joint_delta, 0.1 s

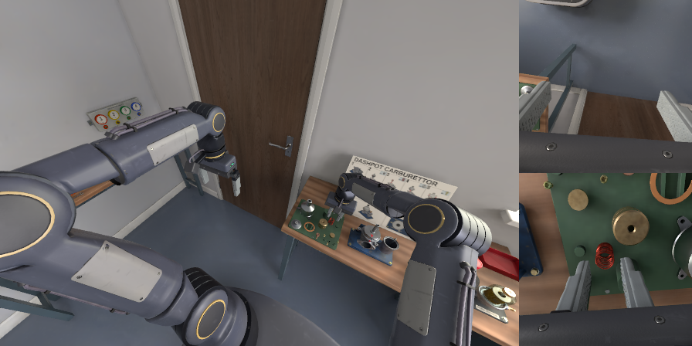R joints -11 63 5 65 -28 60 34, 595 -70 61, 0 0 -100, 9 100 0, 31. L joints -7 -7 -7 102 -21 86 1, 331 315 338, 0 0 -100, 0 100 0, 110. Torso joints 525. Base. Camera 48 38 741, 66 32 -68, 44 -90 0

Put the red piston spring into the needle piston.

R500500501499499502495500 B500500500
